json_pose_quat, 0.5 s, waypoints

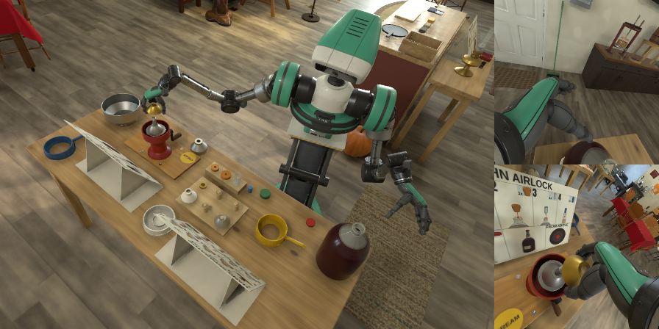R 250 -746 267, 1 0 -100, 27 -96 0, 60, tips 14 7 125, 24 83 125, 6 80 125, -10 41 62, -21 40 56. L 498 353 341, 79 -14 -59, -17 -99 0, 96, tips 15 12 123, 21 -106 124, 4 -106 125, -13 -107 122, -28 -104 102. Base. Camera 1197 -58 1182, -65 -15 -74, -32 94 9
{"right": {"position": [0.250, -0.746, 0.267], "rotation": [0.000, 0.991, 0.135, 0.006], "gripper": 0.060, "thumb": [0.014, 0.007, 0.125], "index": [0.024, 0.083, 0.125], "middle": [0.006, 0.080, 0.125], "ring": [-0.010, 0.041, 0.062], "little": [-0.021, 0.040, 0.056]}, "left": {"position": [0.498, 0.353, 0.341], "rotation": [0.040, 0.889, -0.075, 0.449], "gripper": 0.096, "thumb": [0.015, 0.012, 0.123], "index": [0.021, -0.106, 0.124], "middle": [0.004, -0.106, 0.125], "ring": [-0.013, -0.107, 0.122], "little": [-0.028, -0.104, 0.102]}, "base": [0.000, 0.000, 0.000]}

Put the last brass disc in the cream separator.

{"right": {"position": [0.243, -0.752, 0.260], "rotation": [0.004, 0.992, 0.128, 0.004], "gripper": 0.057, "thumb": [0.015, 0.010, 0.125], "index": [0.024, 0.081, 0.125]}, "left": {"position": [0.498, 0.353, 0.340]}}
